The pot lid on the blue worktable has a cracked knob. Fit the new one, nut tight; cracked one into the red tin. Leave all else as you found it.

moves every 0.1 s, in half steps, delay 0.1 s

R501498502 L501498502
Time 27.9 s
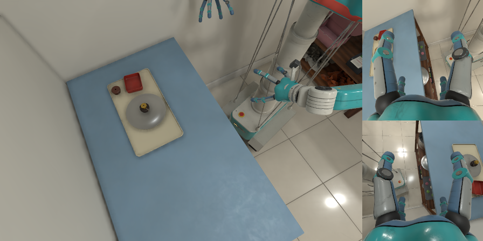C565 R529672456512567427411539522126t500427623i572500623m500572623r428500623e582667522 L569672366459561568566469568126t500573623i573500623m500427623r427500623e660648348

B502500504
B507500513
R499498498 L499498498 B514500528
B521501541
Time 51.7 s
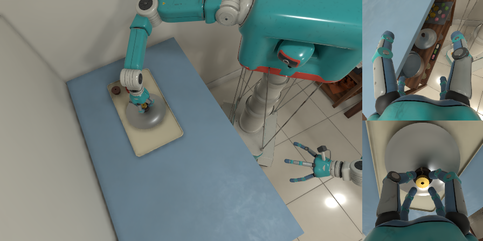C565 R444723376500600500597500475039t500474623i526500623m500526623r473500623e461653445 L601724306428561534518469593126t500573623i573500623m500427623r427500623e696690334

R500496500498610501500
R501498502500610500500
R501498502500608500500
R500498500501608502500
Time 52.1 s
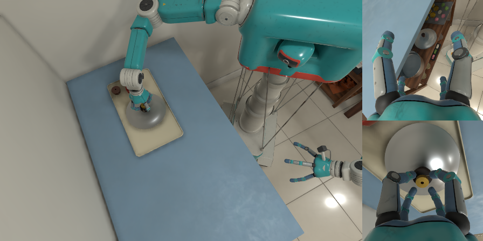C565 R444723376501600500556499417040t500474623i527500623m500526623r473500623e461655445 L601724306428561534518469593126t500573623i573500623m500427623r427500623e696690334

R501498502501608502500
R501496502498608501500
R501498502498608501500
R501498502500608500500
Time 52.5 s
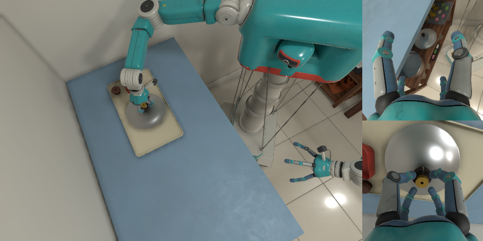C565 R444723376500600500478500403040t500474623i527500624m500526623r473500623e461657446 L601724306428561534518469593126t500573623i573500623m500427623r427500623e695690334

R500498500500608500500
R500498500500608500500
R501498502500608500500
R501498502498608501500
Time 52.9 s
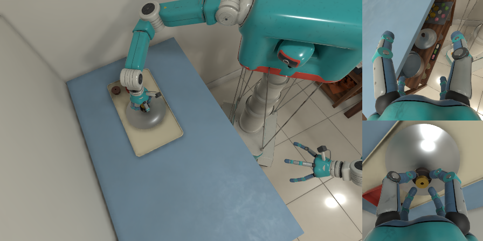C565 R444723376500600500414500450040t500474623i527500624m500526623r473500623e462661446 L601724306428561534518469593126t500573623i573500623m500427623r427500623e695690334

R501498502500608500500
R500498500500608500500
R500498500501608502500
R501498502501608502500
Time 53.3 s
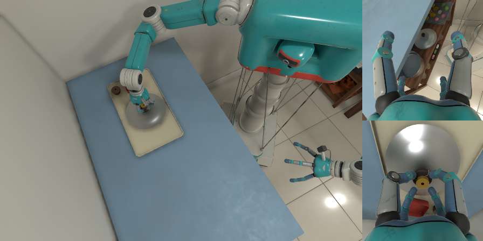C565 R444723376500600500408500538040t500474623i527500624m500526623r473500623e464666445 L601724306428561534518469593126t500573623i573500623m500427623r427500623e695690334

R501496502498608501500
R500496500498608501500
R501498502500608500500
R501498502501600502500
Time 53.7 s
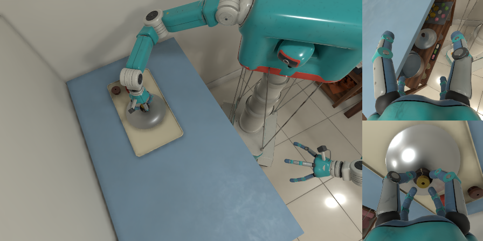C565 R444723376500600500456500590040t500474623i527500624m500526623r473500623e465670445 L601724306428561534518469593126t500573623i573500623m500427623r427500623e696690334

R500498500500562500500
R500498500500522500500
hold
hold
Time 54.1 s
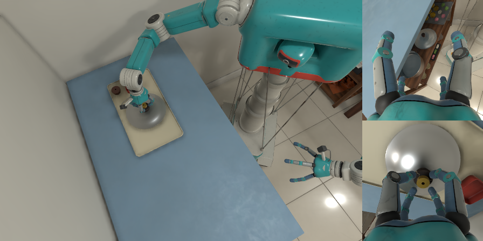C565 R444723376500600500493500600040t500474623i527500624m500526623r473500623e466674445 L601724306428561534518469593126t500573623i573500623m500427623r427500623e696690334

R501498502t500504500i495500500m500496500r504500500
R501500502i494500500m500495500r505500500
Rt500505500i494500500m500495500r505500500
R501500502t500505500i494500499m500495500r505500500
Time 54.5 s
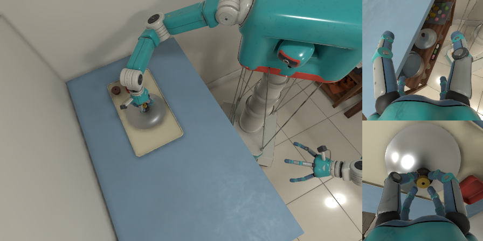C565 R444723376500600500493500600033t500477623i523500624m500523623r476500623e466674445 L601724306428561534518469593126t500573623i573500623m500427623r427500623e695690334

R501500502t500505500i494500499m500495500r505500500
R502500504t500505500i494500500m500495500r505500500
R501502502t500505500i499500500m500499500r505500500
R501502502t500499500r505500500
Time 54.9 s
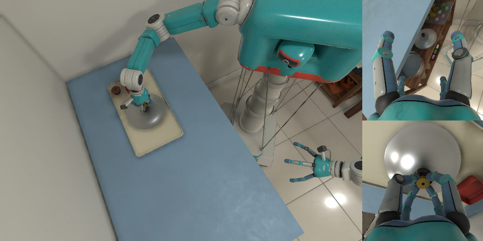C565 R444723376500600500493500600024t500482623i519500624m500519624r482500623e467674445 L601724306428561534518469593126t500573623i573500623m500427623r427500623e695690334

R501502502500496500500t500503498i493500497m500493497r505500498
R501502502500484500500t500510495i483500492m500483492r513500493
R499504503500446500500t500516492i475500487m500476487r521500487
R501504502500410500500t500514493i477500488m500478489r519500489
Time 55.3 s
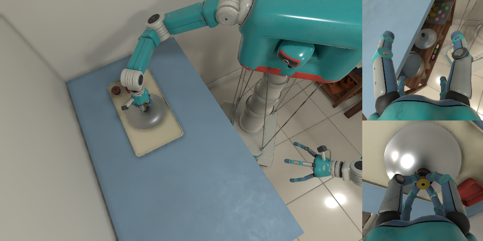C565 R444724376500600500482500598021t500484623i518500623m500518623r484500623e466674445 L601724306428561534518469593126t500573623i573500623m500427623r427500623e695690334

R501502502500396500500t500515492i476500487m500477487r521500488
R501502502499392498500t500516491i475500485m500476486r522500487
R500502500501392497500i475500486
R500502500502392499500
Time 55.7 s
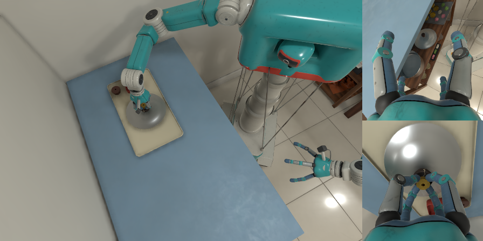C565 R444724376500600500418500557020t500484622i517500623m500517623r484500622e465669446 L601724306428561534518469593126t500573623i573500623m500427623r427500623e695690334

R500502500500392500500
R500502500499390498500
R500502500501390497500
R500502500500392500500
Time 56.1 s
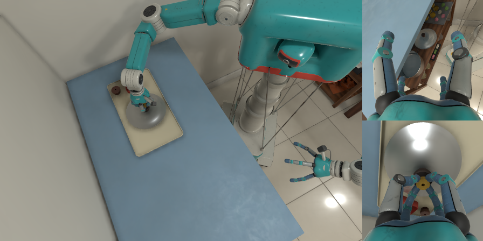C565 R444724376500600500405500469020t500484622i517500623m500517623r484500622e463663446 L601724306428561534518469593126t500573623i573500623m500427623r427500623e695690334

R502502499500390500500
R502502499502390499500
R502502499501392497500
R502502499499392498500
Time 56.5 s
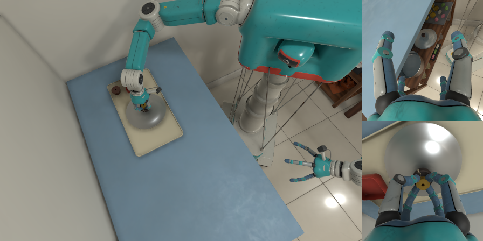C565 R444724376500600500448500414020t500484622i517500623m500517623r484500622e462660446 L601724306428561534518469593126t500573623i573500623m500427623r427500623e695690334

R503502501500390500500
R503502501502390499500
R503502501502390499500
R501502502500390500500
